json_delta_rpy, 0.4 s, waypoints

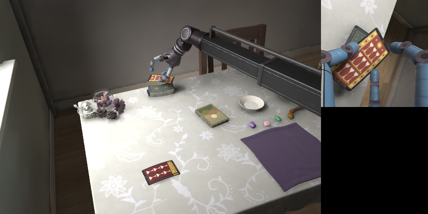R 443 -1016 110, 53 -30 -79, -10 -95 30, 58, tips 0 -37 147, 32 18 147, -33 19 147. Camera 765 121 779, -22 -78 -59, -95 31 -6

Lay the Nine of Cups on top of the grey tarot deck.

{"arm": {"position": {"x": -1.9, "y": -6.3, "z": -4.4}, "rotation": {"roll": 0.6, "pitch": 1.7, "yaw": -0.5}, "grip": 0.31, "thumb": {"thumb_x": 0.0, "thumb_y": 2.7, "thumb_z": -0.4}, "index": {"index_x": 0.4, "index_y": 0.1, "index_z": 0.1}, "middle": {"middle_x": 4.1, "middle_y": -5.0, "middle_z": -1.0}}}
